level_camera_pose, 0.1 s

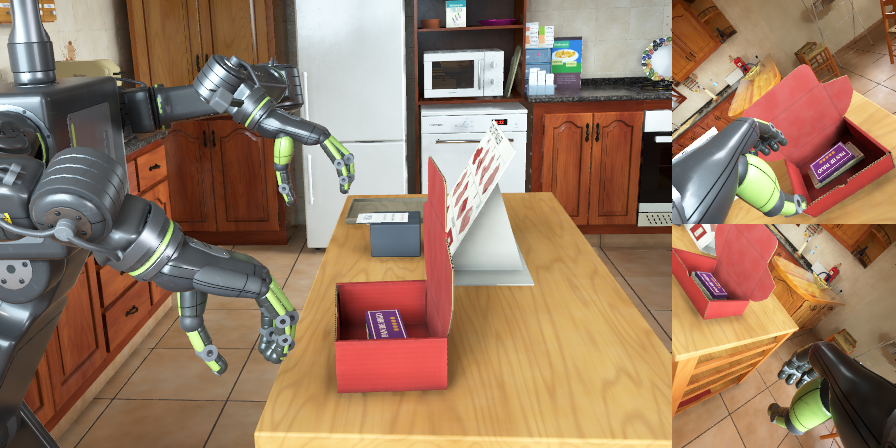R -104 312 675, 13 99 7, 89 -15 42, 34, tips 15 23 124, 20 72 126, 4 72 126, -13 72 121, -27 74 109. L -40 257 1130, 20 98 -6, -98 21 7, 70, tips 15 -4 125, 21 -89 126, 4 -89 125, -12 -90 122, -28 -90 109. Base. Camera 518, -1 27 96, 100 4 0
R474578419513599507589485542034t500500500i500500500m500500500r500500500l500500500 L490564533520598494402521507070t500500500i500500500m500500500r500500500l500500500 B500500500

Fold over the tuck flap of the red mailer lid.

Lm500499500l500499499 B501471530
